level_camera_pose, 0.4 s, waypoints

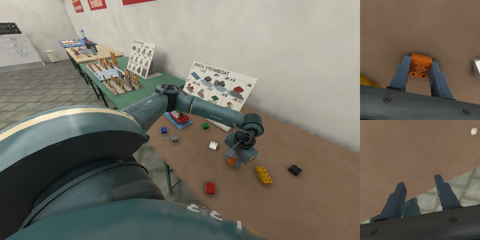R 461 374 -157, 0 100 0, 42 0 -91, 48. L 228 468 283, 0 100 0, -44 0 90, 31. Base. Head 47 40. Camera 1257, 0 64 77, 100 0 0
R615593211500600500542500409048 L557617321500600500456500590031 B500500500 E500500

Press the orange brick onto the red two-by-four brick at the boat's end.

L555611323500600500457500590021
